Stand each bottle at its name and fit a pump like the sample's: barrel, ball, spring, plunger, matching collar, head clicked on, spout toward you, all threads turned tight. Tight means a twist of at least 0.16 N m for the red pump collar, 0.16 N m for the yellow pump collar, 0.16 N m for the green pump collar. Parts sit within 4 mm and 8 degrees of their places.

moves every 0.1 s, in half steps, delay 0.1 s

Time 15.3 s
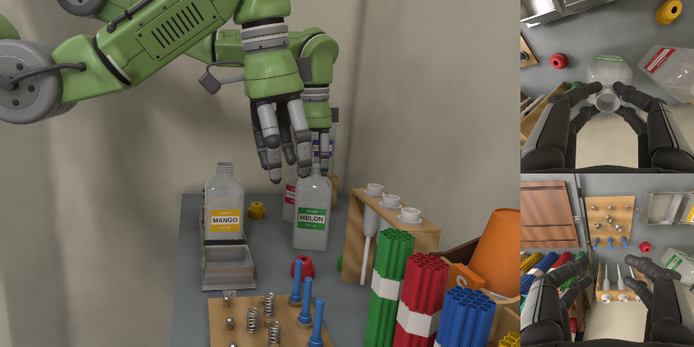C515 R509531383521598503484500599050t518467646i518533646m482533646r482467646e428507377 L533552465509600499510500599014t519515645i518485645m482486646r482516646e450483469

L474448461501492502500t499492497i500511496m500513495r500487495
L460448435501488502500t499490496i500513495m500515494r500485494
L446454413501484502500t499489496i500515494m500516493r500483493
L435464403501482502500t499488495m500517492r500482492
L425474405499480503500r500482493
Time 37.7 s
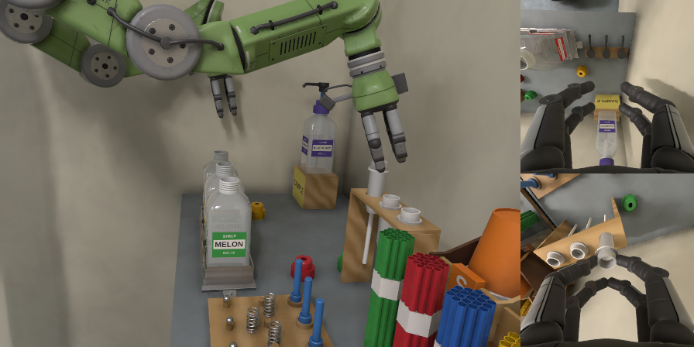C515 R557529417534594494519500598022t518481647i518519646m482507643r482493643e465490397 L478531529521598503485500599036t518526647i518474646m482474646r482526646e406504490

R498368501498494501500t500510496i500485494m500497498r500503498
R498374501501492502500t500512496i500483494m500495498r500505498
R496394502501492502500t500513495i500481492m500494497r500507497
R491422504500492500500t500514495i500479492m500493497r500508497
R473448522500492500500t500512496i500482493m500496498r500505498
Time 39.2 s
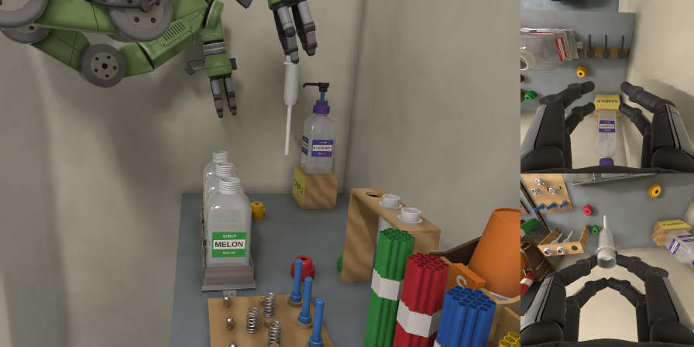C515 R514493456534594503489500599021t518481646i518518647m482506642r482494642e445481414 L478531529521598503485500599036t518526647i518474646m482474646r482526646e406504490

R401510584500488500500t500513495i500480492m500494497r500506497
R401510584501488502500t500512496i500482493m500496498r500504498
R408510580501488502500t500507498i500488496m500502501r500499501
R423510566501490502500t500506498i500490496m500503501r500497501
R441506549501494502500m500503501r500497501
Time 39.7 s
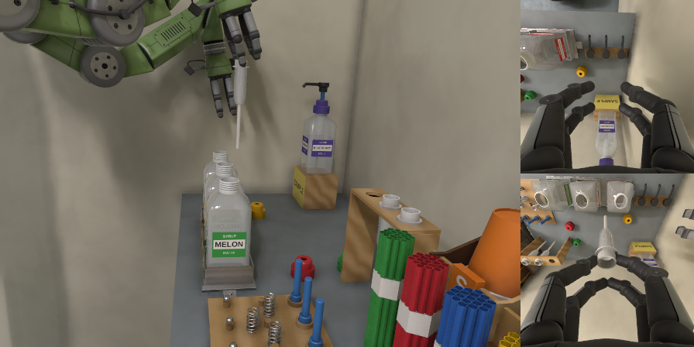C515 R489496479534594507478501598022t518481647i518518647m482508643r482493643e433483423 L478531529521598503485500599036t518526647i518474646m482474646r482526646e406504490

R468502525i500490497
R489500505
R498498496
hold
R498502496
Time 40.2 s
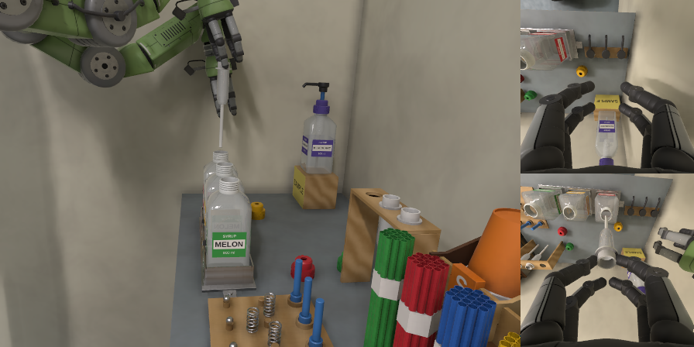C515 R483497484533594508476500597022t518481647i518518647m482510644r482491643e431483425 L478531529521598503485500599036t518526647i518474646m482474646r482526646e406504490

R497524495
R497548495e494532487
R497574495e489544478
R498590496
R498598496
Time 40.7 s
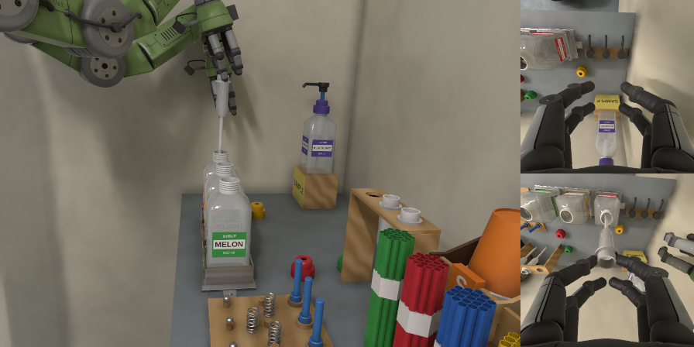C515 R483510484533594507476500597022t518481647i518518647m482510644r482491643e429493421 L478531529521598503485500599036t518526647i518474646m482474646r482526646e407504490

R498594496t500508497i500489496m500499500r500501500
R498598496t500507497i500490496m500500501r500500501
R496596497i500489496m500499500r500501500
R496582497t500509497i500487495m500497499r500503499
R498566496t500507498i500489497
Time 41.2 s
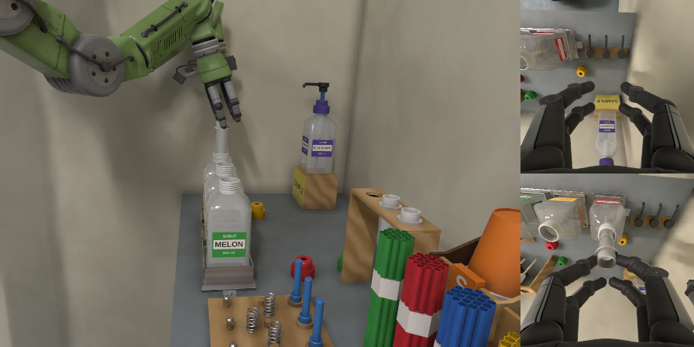C515 R483536484533594507477501597022t518481646i518518646m482509644r482491644e426505416 L478531529521598503485500599036t518526647i518474646m482474646r482526646e407504490

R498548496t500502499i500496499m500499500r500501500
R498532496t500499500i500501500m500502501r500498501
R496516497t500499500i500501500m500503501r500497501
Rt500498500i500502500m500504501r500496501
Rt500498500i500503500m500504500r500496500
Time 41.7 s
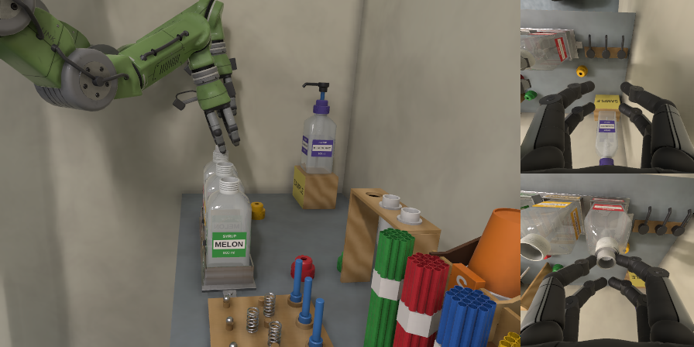C515 R482545484533594508476500597025t518479647i518520647m482510644r482491644e425508415 L478531529521598503485500599036t518526647i518474646m482474646r482526646e407504490

Rt500494500i500506500m500509501r500491501
Rt500493500i500508500m500513502r500486502
Rt500496500i500505500m500512502r500487502
Rt500499500m500509501r500491501
R499496498t500501500
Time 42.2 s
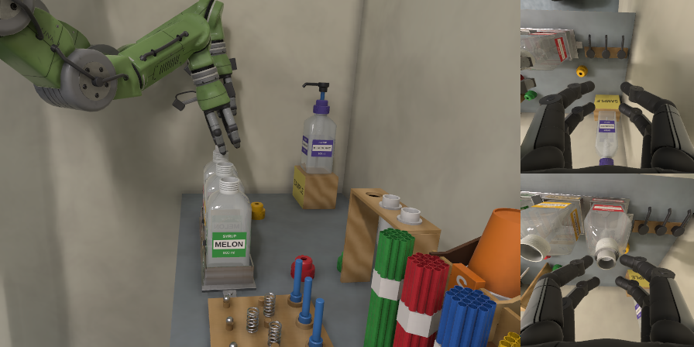C515 R482545484533594508476500597039t518472647i518527647m482523646r482477646e425508414 L478531529521598503485500599036t518526647i518474646m482474646r482526646e407504490

Rr500497500
R499484498
R498466496t500501500i500499500r500499500
R506456490501502497500t500503499i500496499m500496499r500504499
R517458476501504497500t500507498i500490498m500491498r500509498
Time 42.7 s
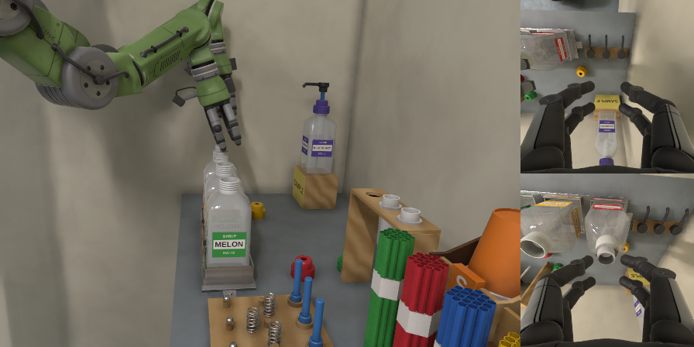C515 R483541484533594508476500597037t518473647i518527647m482526646r482473646e426507415 L478531529521598503485500599036t518526647i518474646m482474646r482526646e407504490

R540462454500510496500t500501500i500500501m500500501r500500501
R562468430501516493500t500498501i500503501m500503501
R579478410502522490500
R587484400502526490500
R588490397499528489500
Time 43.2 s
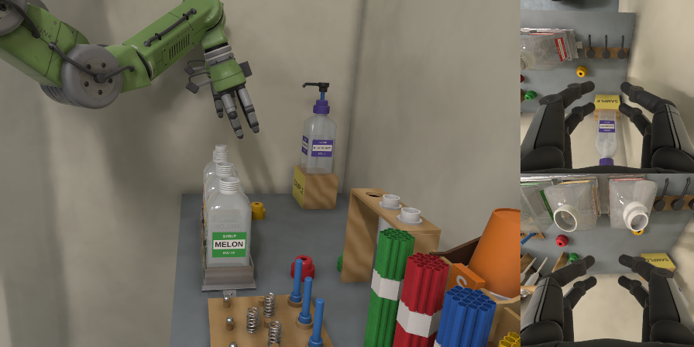C515 R498533468539592504490500599035t518474647i518526647m482525646r482474647e430507408 L478531529521598503485500599036t518526647i518474646m482474646r482526646e407504490

R586492398499528489500
R587496400499522489500
R589500399498516492500
R589502399499510494500
R590502401
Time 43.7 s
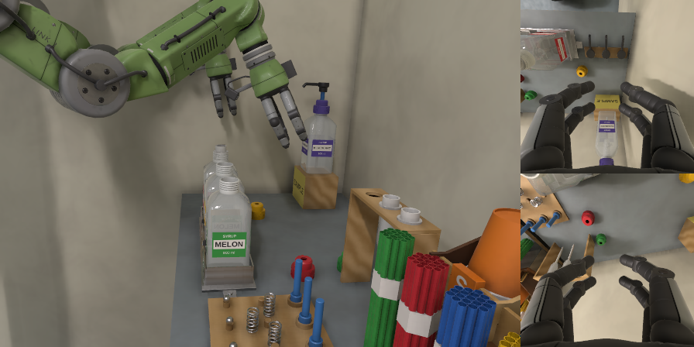C515 R522532441546589496510500600036t518474647i518526647m482526646r482474647e438508400 L478531529521598503485500599036t518526647i518474646m482474646r482526646e407504490

R590502401
R589502399
R589504399
R590504401
R578504413
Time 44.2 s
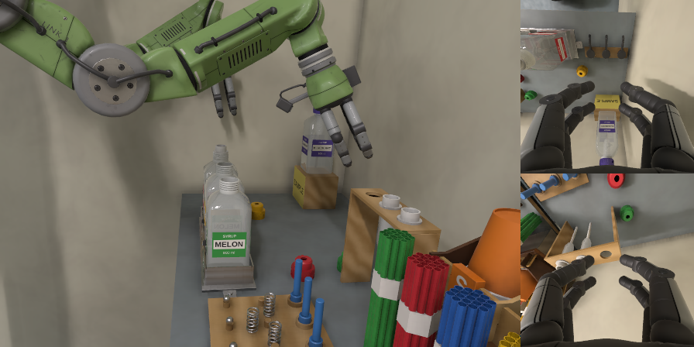C515 R547533414547588495511500599036t518474647i518526647m482526646r482474647e451504392 L478531529521598503485500599036t518526647i518474646m482474646r482526646e406504490

R562502430
R539500457
R514498482
hold
hold
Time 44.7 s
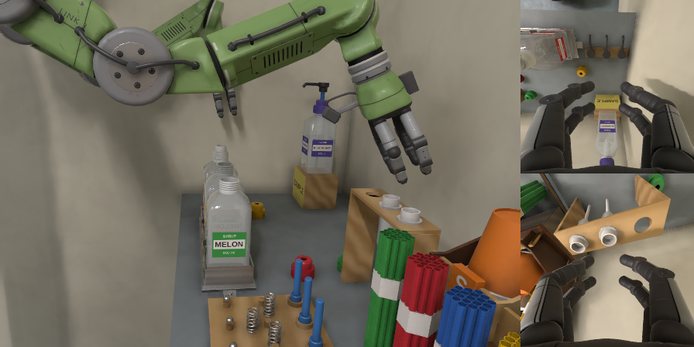C515 R559534401547588495510500599036t518474647i518526647m482526646r482474647e457501388 L478531529521598503485500599036t518526647i518474646m482474646r482526646e406504490

hold
hold
hold
R500500500
hold
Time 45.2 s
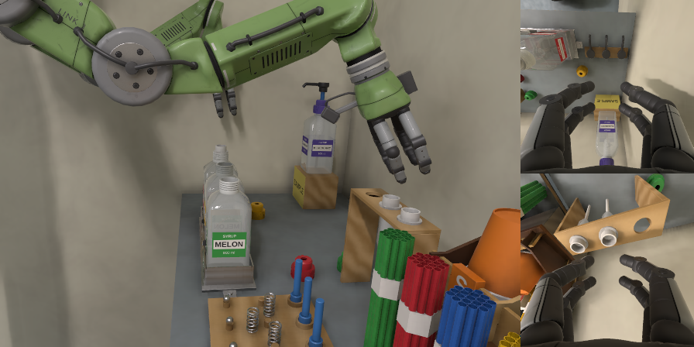C515 R559534402547588495510500599036t518474647i518526647m482526646r482474647e457501388 L478531529521598503485500599036t518526647i518474646m482474646r482526646e406504490

hold
R496500500
R495512503
R495524504
R497536504499500503500
R496538502t500503500i500497500m500498500r500503500
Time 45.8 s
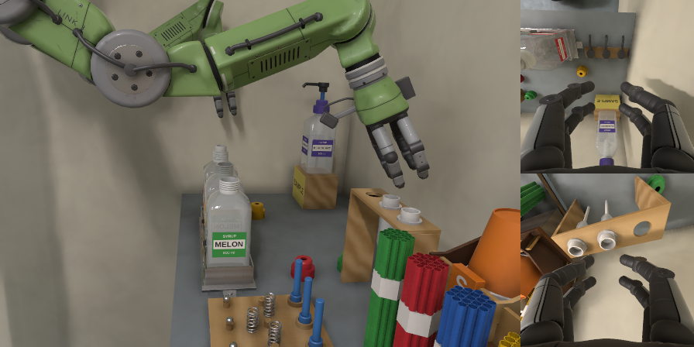C515 R558538403547588495510500599036t518474647i518526647m482526646r482474647e456502388 L478531529521598503485500599036t518526647i518474646m482474646r482526646e406504490

R497536499500500500500t500509500i500491500m500492500r500509500
R497532499t500502499i500497499m500498499r500503499
R497518499t500506498i500490497m500491498r500510497
Rt500504500i500496500m500497500r500504500
Rt500501501i500500501
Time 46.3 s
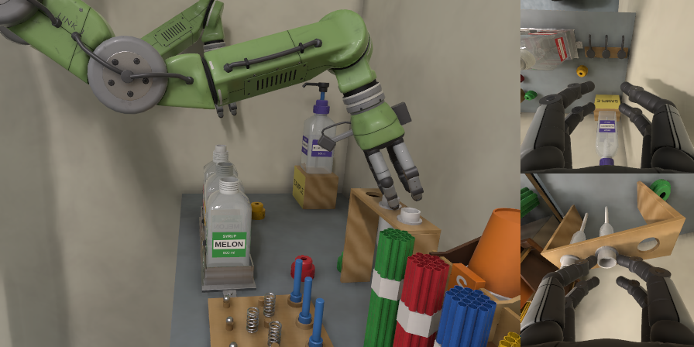C515 R558546403546589495510500599023t518480646i518519646m482519645r482482645e455504388 L478531529521598503485500599036t518526647i518474646m482474646r482526646e406504490

Rt500498500i500502500m500498501r500502501
Rt500503499i500496499r500502499
Rt500509497i500488496m500491497r500509496
Rt500514495i500481493m500485493r500515493
Rt500514495i500479492m500484493r500516493
